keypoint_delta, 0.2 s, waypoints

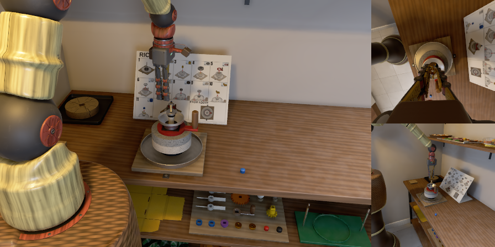R -69 582 1102, -1 100 -1, 29 1 96, 18. Base. Camera 840, 1 54 84, 100 -1 0

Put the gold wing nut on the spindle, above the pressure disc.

R505509500506501517496500484 B500500500
